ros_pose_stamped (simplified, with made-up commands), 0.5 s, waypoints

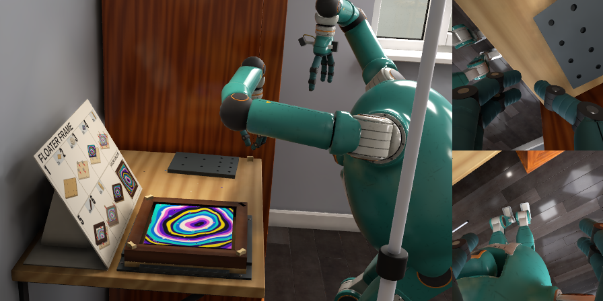R 281 -177 283, 0 0 -100, -17 -99 0, 113, tips 0 -65 145, 12 64 147, -12 65 146. L 443 -23 102, -5 -3 -100, 92 -39 -3, 14, tips 0 16 146, 12 -15 147, -12 -15 147. Base. Camera -13 1618 736, 29 -89 -36, -94 -33 5
right_pose: {position: {x: 0.2813, y: -0.1770, z: 0.2830}, orientation: {x: 0.996, y: -0.085, z: 0.001, w: 0.002}}
right_gripper: {position: 0.1126}
right_thumb: {thumb_x: 0.0000, thumb_y: -0.0651, thumb_z: 0.1453}
right_index: {index_x: 0.0115, index_y: 0.0644, index_z: 0.1468}
right_middle: {middle_x: -0.0115, middle_y: 0.0649, middle_z: 0.1463}
left_pose: {position: {x: 0.4427, y: -0.0228, z: 0.1020}, orientation: {x: -0.833, y: -0.553, z: 0.029, w: 0.002}}
left_gripper: {position: 0.0138}
left_thumb: {thumb_x: 0.0000, thumb_y: 0.0161, thumb_z: 0.1458}
left_index: {index_x: 0.0115, index_y: -0.0151, index_z: 0.1468}
left_middle: {middle_x: -0.0115, middle_y: -0.0146, middle_z: 0.1466}
base: {forward: 0.0000, left: 0.0000, turn_left: 0.000}

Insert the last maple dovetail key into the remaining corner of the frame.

right_pose: {position: {x: 0.2809, y: -0.1769, z: 0.2833}, orientation: {x: 0.996, y: -0.086, z: 0.001, w: 0.001}}
right_gripper: {position: 0.1124}
right_thumb: {thumb_x: 0.0000, thumb_y: -0.0653, thumb_z: 0.1453}
right_index: {index_x: 0.0115, index_y: 0.0639, index_z: 0.1465}
right_middle: {middle_x: -0.0115, middle_y: 0.0649, middle_z: 0.1462}
left_pose: {position: {x: 0.4680, y: -0.1217, z: 0.0543}, orientation: {x: -0.857, y: -0.515, z: 0.029, w: -0.002}}
left_gripper: {position: 0.0142}
left_thumb: {thumb_x: 0.0000, thumb_y: 0.0160, thumb_z: 0.1458}
left_index: {index_x: 0.0115, index_y: -0.0150, index_z: 0.1468}
left_middle: {middle_x: -0.0115, middle_y: -0.0149, middle_z: 0.1467}
